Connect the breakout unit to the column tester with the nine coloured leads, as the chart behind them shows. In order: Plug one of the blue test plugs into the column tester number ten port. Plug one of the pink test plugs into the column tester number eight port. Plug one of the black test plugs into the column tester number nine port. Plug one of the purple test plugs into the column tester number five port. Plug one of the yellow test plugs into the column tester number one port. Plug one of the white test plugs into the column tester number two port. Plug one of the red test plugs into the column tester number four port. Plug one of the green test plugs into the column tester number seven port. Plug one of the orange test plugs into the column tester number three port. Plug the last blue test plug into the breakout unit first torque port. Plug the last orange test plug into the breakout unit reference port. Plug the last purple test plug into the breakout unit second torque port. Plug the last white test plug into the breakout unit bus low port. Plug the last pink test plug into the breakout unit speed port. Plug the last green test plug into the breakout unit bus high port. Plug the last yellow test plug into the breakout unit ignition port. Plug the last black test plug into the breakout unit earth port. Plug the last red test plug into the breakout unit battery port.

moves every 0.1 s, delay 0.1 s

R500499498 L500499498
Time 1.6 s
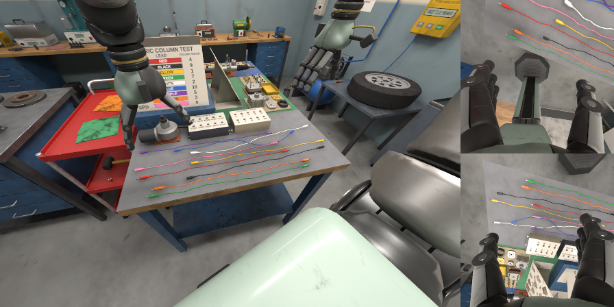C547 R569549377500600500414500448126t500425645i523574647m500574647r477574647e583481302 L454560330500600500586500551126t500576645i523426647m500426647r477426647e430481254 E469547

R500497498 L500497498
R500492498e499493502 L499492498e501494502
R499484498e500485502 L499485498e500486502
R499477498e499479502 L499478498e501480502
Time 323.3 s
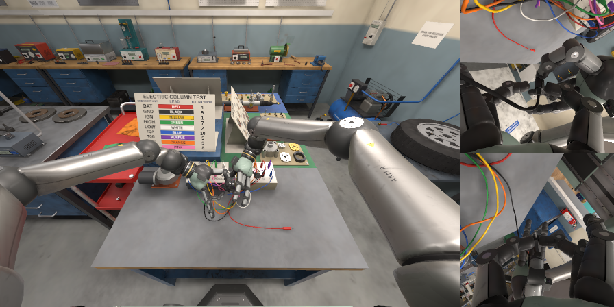C544 R499631332450550429550450429004t500487628i523578645m500509630r477578645e571556321 L496628333582555483549449571022t500521629i523397629m500481631r477399630e381569295 E500544

Lt500498500m500503500r500499499
L501498498501500500500t500496500m500505500
Lt500496500m500505500
Lt500496500m500505500
Lt500496500m500505500
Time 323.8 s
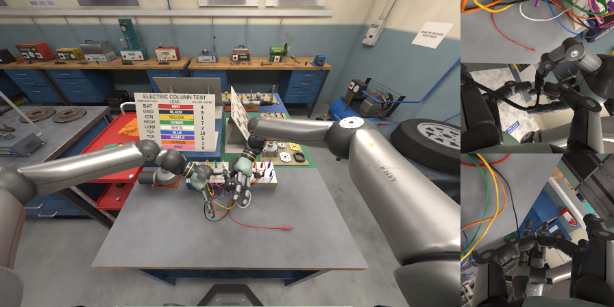C544 R499631332450550429550450429004t500487628i523578645m500509630r477578645e571555321 L496627333582555483549448570016t500518629i523397629m500485631r477399631e380569295 E500544

Lm500505500
Lt500501500m500505500
Lt500497498m500506497
Lt500489493i500503502m500516489r500501501
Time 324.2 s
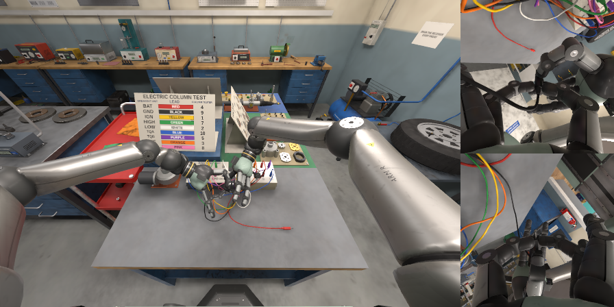C544 R499631332450550429550450429004t500487627i523578645m500509630r477578645e571555321 L496627333582555483549448570009t500516630i523397629m500489632r477399631e380569295 E500544

Lt500483489i500506505m500525481r500504503
Lt500482488i500506505m500527479r500506505
Li500506505r500507505
Lt500482488i500506505r500506505
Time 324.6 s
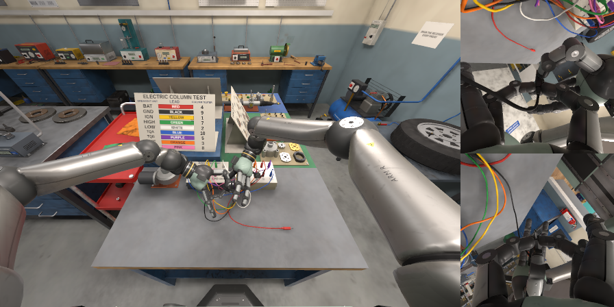C544 R499630332450550429550450429004t500487628i523578645m500509630r477578645e571555321 L496628333582555483549448570006t500514628i523401633m500491630r477402634e380569295 E500544

Li500507505m500527478r500506504
Li500507505r500506504
hold
Li500503502m500528478r500505503
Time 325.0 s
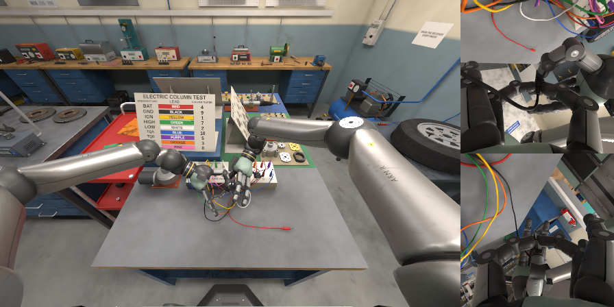C544 R499631332450550429550450429004t500487628i523578645m500509630r477578645e571555321 L496628333582555483549448570006t500514629i523410639m500490631r477411640e380569295 E500544

hold
Li500494495r500492494
Li500490493r500487491
Li500489492r500486490
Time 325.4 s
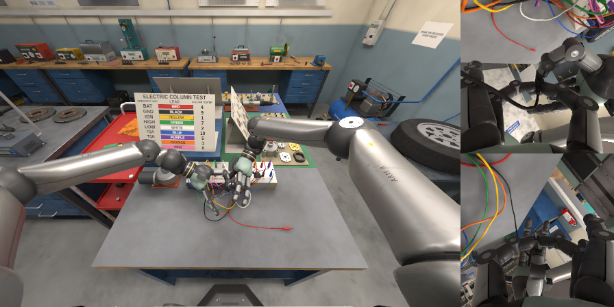C544 R499631332450551429550450429004t500487628i523578645m500509630r477578645e570555321 L496628333582555483549448570006t500514629i523410639m500490631r477411639e380569295 E500544

Li500489491r500489491
hold
Li500495495r500496496
Li500496496r500496496
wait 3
Rt500508495m500486491
R501500497499501500500t500501500m500499500
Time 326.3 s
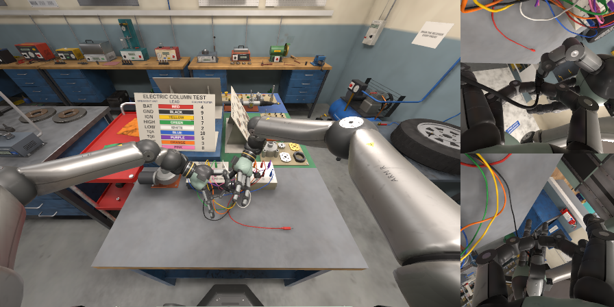C544 R499631332450550429550450429004t500487628i523578645m500509630r477578645e570555321 L496628333582555483549448570006t500514629i523399630m500490631r477398630e380569295 E500544

Rt500499500m500500501
R501500498500500500500m500501500
Rt500499499
R501500498m500501499
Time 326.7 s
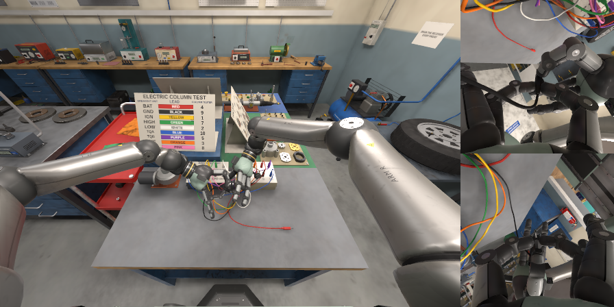C544 R499631332450550429549449429007t500486628i523578645m500510631r477578645e571556321 L496628333582555483549449570006t500514629i523399630m500490631r477398630e380569295 E500544

R507501500t500495500i500502499m500505500r500502499
R515503503t500494501i500513493m500507500r500512494 L500499499
R526506505502501498500i500516491r500514492 L498499502499498502500e502495504
R533508503504502495500t500498501i500516490m500503500r500514492 L496500507498496503500
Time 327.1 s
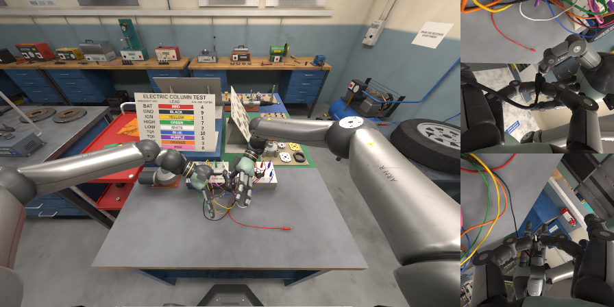C544 R501631332450550429549449429013t500483628i523579645m500513630r477579644e571555321 L496627333582555483549448570006t500514629i523399630m500490631r477398630e380569295 E500544

R538509494507503491500t500501501i500512491r500513491 L492500514496492506500
R536508484510504488500i500509493r500510492e551493486 L487500519494489509500
R535506479512504487500e553490482 L485499523494487511500
R533505479513505487500i500503497r500504497e548490480 L485499523493486511500
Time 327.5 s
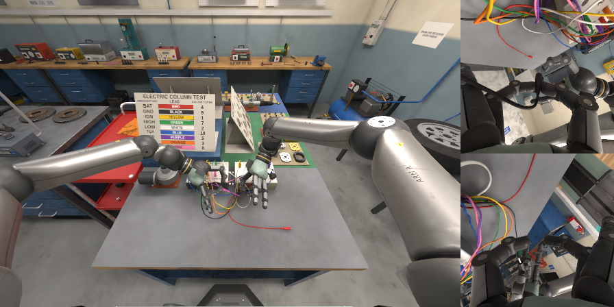C544 R517636331454563437540451422019t500481629i523599632m500517630r477599632e587553317 L491628339579561489545457578006t500514629i523399630m500490631r477398630e380566295 E500544

R533506480513505486500e541492480 L484500525493486511500
R532507480512505486500i500501499 L484500526493486511500
R532507480512504486500i500502498 L484500527493486511500
R533507480512504486500 L484500526493486511500
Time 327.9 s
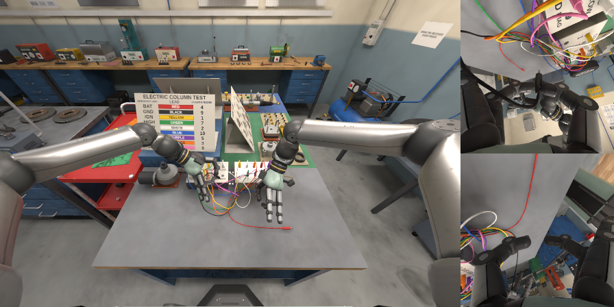C544 R531639323465581454524460411018t500481629i523599632m500517630r477602630e607549308 L484628351569572497533472590006t500514629i523398630m500490631r477398630e382562299 E500544

R534507479512505486500i500504496 L484500525493485512500
R533507479512505486500i500504496 L484500525493486512500
R532509480512505486500 L484500526493486511500
R532512481512505486500 L483500526493486511500
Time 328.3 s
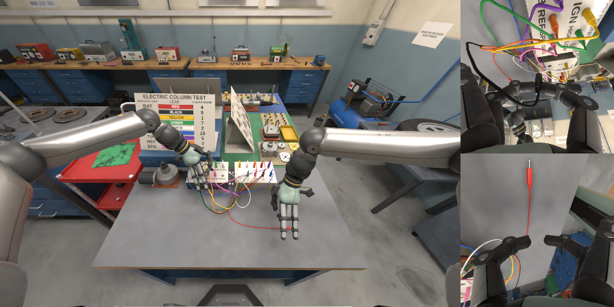C544 R545643315480594472511474404018t500481629i523599632m500517630r477603629e618547299 L476629362556583502516487598006t500514629i523398630m500490631r477398630e388557304 E500544

R528519485510504487500e505501495 L483501526493485512500
R522526492508503490500 L484500526494486512500
R513534500505502493500 L483501527494486512500
R505537505 L484503526493486511500
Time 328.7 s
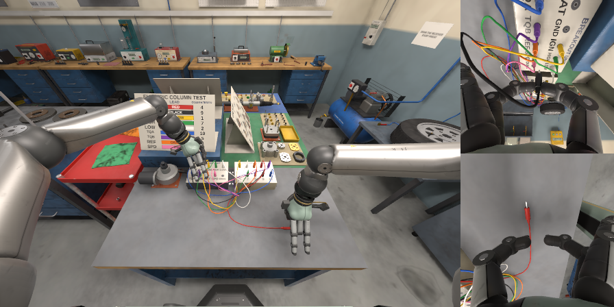C544 R558652310497599487501487401018t500481629i523599632m500517630r477603629e622548296 L469629374541591504496498600006t500514629i523398630m500490631r477398630e397553311 E500544

R501530506 L486508523494487510500
R500520505 L488516518495490508500
R499509502501500500500 L493524510498494505500
L497528503500497503500
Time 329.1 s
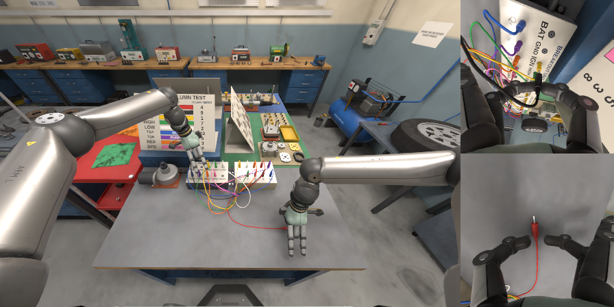C544 R559664312500599489500489401018t500481629i523599632m500517630r477603629e619555298 L463632383529596501478505598006t500514629i523398630m500490631r477398630e412551317 E500544

L498525499500499501500
L499518499
L499511498
hold
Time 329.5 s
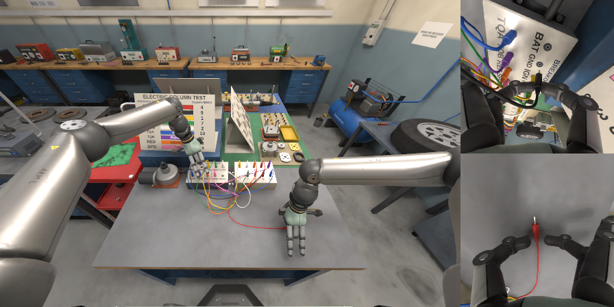C544 R559665312500599489500489401018t500481629i523599632m500517630r477603629e619556298 L461644386525597501474506596006t500514629i523398630m500490631r477398630e416556318 E500544

hold
hold
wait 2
R499499499
R498499500 L499499498
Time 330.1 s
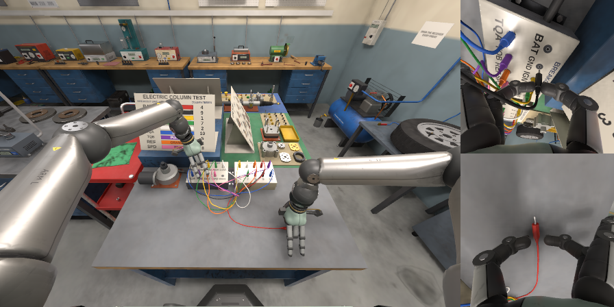C544 R559665312500599489500489401018t500481629i523599632m500517630r477603629e619556298 L461645386525597501474506597006t500514629i523398630m500490631r477398629e415557318 E500544

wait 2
L499499498
hold
R501500498 L499500498
R503500498 L500501498
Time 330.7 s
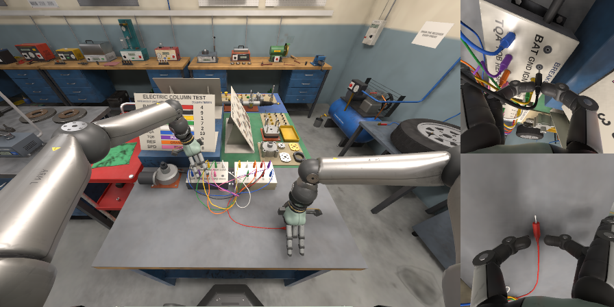C544 R559665312500599489500489401018t500481629i523599632m500517630r477603629e618556299 L461645385525597501474506597006t500514629i523398630m500490631r477398629e415557318 E500544

R505500498 L500502498
R505501498 L500502498501500501500
R505501498 L499502498
R504502498 L499502498
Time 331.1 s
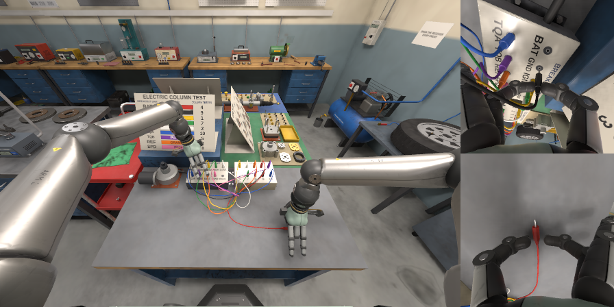C544 R561666312499599489500489401018t500481629i523599632m500517630r477603629e620556297 L461646385525597501474505597006t500514629i523398630m500490631r477397629e415557318 E500544

R502504499 L499502498
R500505499 L500501498
R500505499 L500501498
R500505499 L500501498
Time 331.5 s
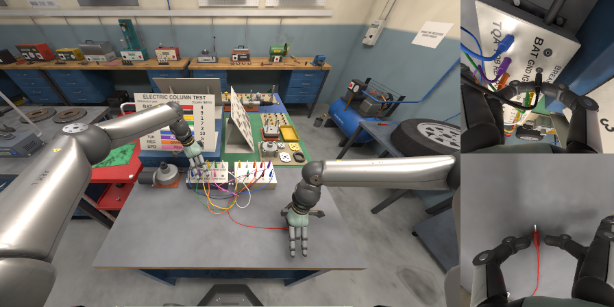C544 R562668312500599489500489401018t500481629i523599632m500517630r477603629e620557297 L461647385524597502474505597006t500514629i523398630m500490631r477397629e415558318 E500544

R500505499 L499501498
R499504499 L499502498
R499504499 L499503498
R499505499 L499503498
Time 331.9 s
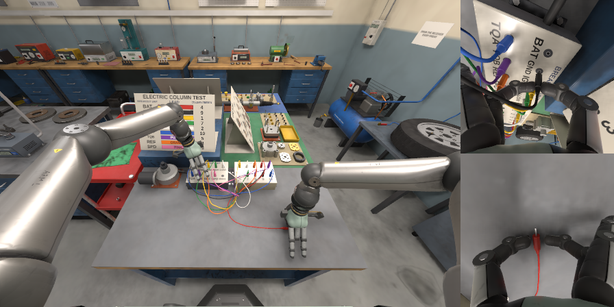C544 R562670312500599489500489401018t500481629i523599632m500517630r477603629e620558297 L461648385525597502474505597006t500514629i523398630m500490631r477397629e415558318 E500544

L499505498
L500507498
L500508498
Rt500499501 L499508498
